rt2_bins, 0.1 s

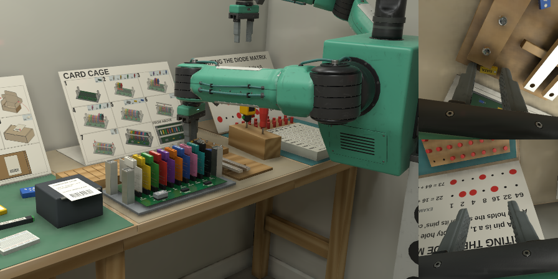R 684 -363 347, 0 0 -100, 21 98 0, 50. L 697 -77 27, 1 0 -100, -9 100 0, 30. Base. Camera -333 1298 549, 54 -79 -29, -82 -58 3

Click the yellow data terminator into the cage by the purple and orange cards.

0 128 128 128 128 128 128 138 128 128 128 128 128 128 254 128 128 128
